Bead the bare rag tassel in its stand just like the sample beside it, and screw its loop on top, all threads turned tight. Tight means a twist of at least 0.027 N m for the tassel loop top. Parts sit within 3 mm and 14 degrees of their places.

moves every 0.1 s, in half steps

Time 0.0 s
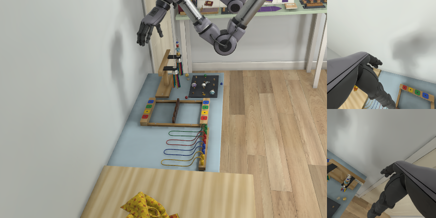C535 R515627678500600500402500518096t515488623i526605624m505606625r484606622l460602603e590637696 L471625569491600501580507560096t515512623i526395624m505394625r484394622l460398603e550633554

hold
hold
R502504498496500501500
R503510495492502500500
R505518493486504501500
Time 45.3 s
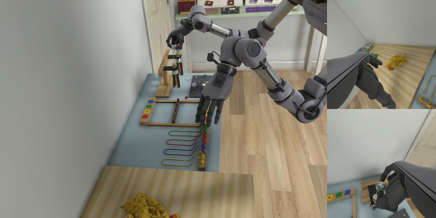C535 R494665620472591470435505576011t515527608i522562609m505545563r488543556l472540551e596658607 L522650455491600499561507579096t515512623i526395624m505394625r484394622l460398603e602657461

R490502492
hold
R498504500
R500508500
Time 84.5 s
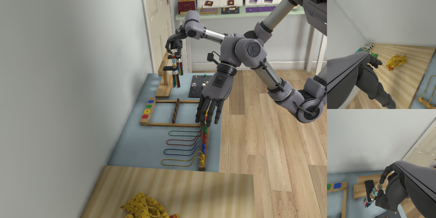C535 R493672619486598485436503577009t515529609i522561610m505544564r488542557l472539552e591656598 L522650455491600499561507579096t515512623i526395624m505394625r484394622l460398603e602657461

Rt500497500m500500506r500499505l500499504
Rt500499500m500499507r500498506l500499505
Rm500500506r500499505l500499505
Rm500500504r500500504
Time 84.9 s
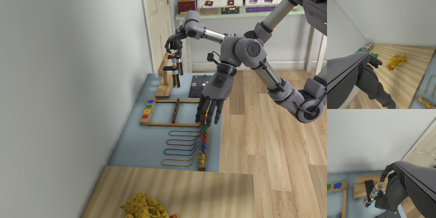C535 R493672619486598485436503577013t515527609i523566610m505543572r489540564l473538558e591656598 L522650455491600499561507579096t515512623i526395624m505394625r484394622l460398603e602657461

Rm500500503
Rl500500501
Rr500500501
R502500502
R510496508
R519494515
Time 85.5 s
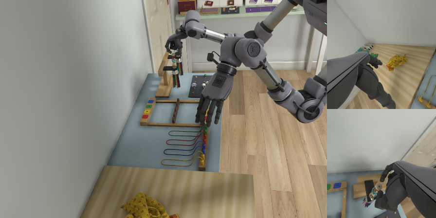C535 R494672620486598485436503577013t515527609i523566610m505543574r489540566l473538559e592657599 L522650455491600499561507579096t515512623i526395624m505394625r484394622l460398603e602657461

R537492525500502500500
R555500532500504500500
R570522527498514502500
R578548516497526505500
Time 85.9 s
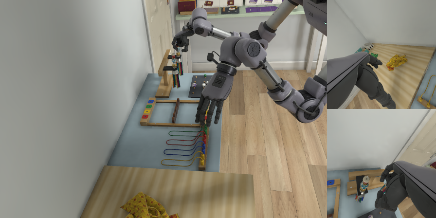C535 R505672626484598485440502580013t515527609i523566610m505543574r489540566l473538559e601661606 L522650455491600499561506579096t515512623i526395624m505394625r484394622l460398603e602657461

R585566506495532505500
R582570505495532505500
R581570507495532507500
R582570505495532507500
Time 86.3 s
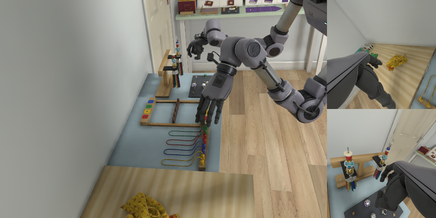C535 R522686627476596487460503592013t515527609i523566610m505543574r489540566l473538559e621669606 L522650455491600499561506579096t515512623i526395624m505394625r484394622l460398603e602657461

R584570504495534507500
R582568505497534507500
R582570505497532507500
R584570504500532508500
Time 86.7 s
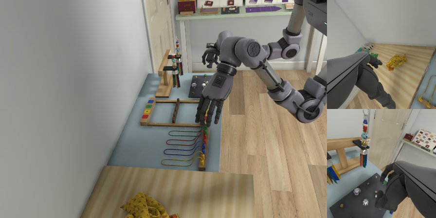C535 R540701628468594491483504599013t515527609i523566610m505543574r489540566l473538559e640672604 L522650455491600499561506579096t515512623i526395624m505394625r484394622l460398603e602657461

R582570505500532508500
R580570503499530506500
R576564504499528506500
R568556503499528506500
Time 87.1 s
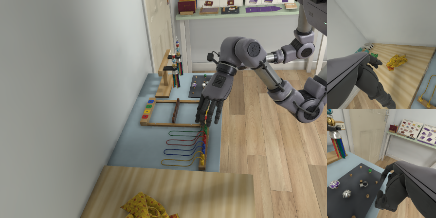C535 R557715629462592498505504600013t515527609i523566610m505543574r489540566l473538559e656671600 L522650455491600499561506579096t515512623i526395624m505394625r484394622l460398603e602657461

R547540501499520506500
R529524501501512504500
R515512501
hold
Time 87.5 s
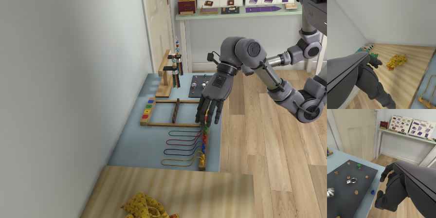C535 R564721630459591503516504599013t515527609i523566610m505543574r489540566l473538559e661670598 L522650455491600499561506579096t515512623i526395624m505394625r484394622l460398603e602657461

hold
hold
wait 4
R494508501
R486518501498502500500
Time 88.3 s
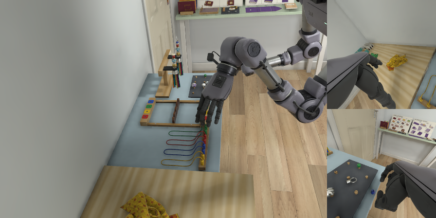C535 R564722630459591503515504599013t515527609i523566610m505543574r489540566l473538559e660670598 L522650455491600499561506579096t515512623i526395624m505394625r484394622l460398603e602657461

R476530501
R474538501
R480536502
R490530500
